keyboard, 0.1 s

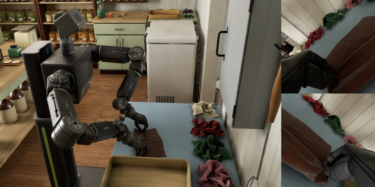R -23 893 1037, 9 100 0, 100 -9 1, 0, tips 17 43 100, 21 51 106, 5 38 100, -8 35 50, -18 33 45. L -18 896 1241, 9 100 0, -100 9 -1, 0, tips 16 -37 103, 20 -48 106, 6 -44 104, -8 -34 50, -18 -33 45. Base. Camera 1675, -1 47 88, 100 3 0

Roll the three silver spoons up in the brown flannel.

R> d1 w1 j1 z14 thumb -1 0 0 index 0 -3 0 middle 0 -1 1 little 0 0 1 L> d1 j1 z13 thumb 0 -2 0 index -1 2 0 middle 0 2 0
